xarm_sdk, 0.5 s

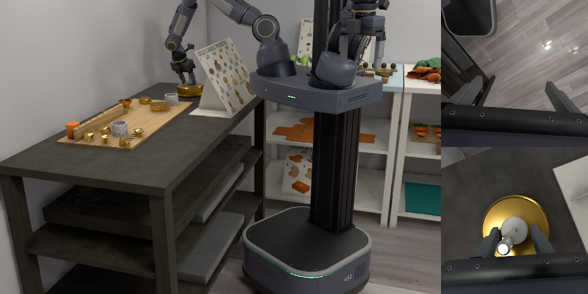R 151 -648 63, -40 -11 -91, -27 96 0, 54. L 311 439 328, 0 0 -100, 9 100 0, 110. Base. Camera 1411 1241 581, -57 -74 -35, -79 61 -3
right.set_servo_cartesian([151.2, -647.8, 63.4, -180.0, -24.4, -164.1])
right.set_gripper_position(418)
left.set_servo_cartesian([310.9, 438.9, 328.4, -179.9, -0.3, 174.8])
left.set_gripper_position(850)
base.move(0.0, 0.0, 0.0)

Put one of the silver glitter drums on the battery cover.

right.set_servo_cartesian([154.9, -645.2, 74.4, -180.1, -24.2, -164.0])
right.set_gripper_position(457)
left.set_servo_cartesian([310.7, 438.9, 328.4, -179.9, -0.2, 174.8])
